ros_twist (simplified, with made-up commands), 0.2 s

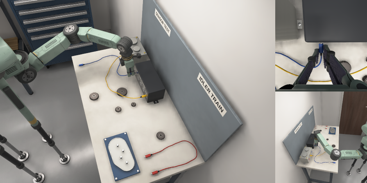R 722 -375 60, 12 -7 -99, -44 -90 0, 13. Base. Camera 101 -1002 1073, 44 39 -81, 70 -71 4

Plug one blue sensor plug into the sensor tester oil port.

twist: {linear: {x: 0.040, y: -0.017, z: 0.001}, angular: {x: 0.02, y: 0.01, z: 0.00}}
gripper: {position: 0.000}
cmd_vel: {linear: {x: 0.000, y: 0.000}, angular: {z: 0.00}}
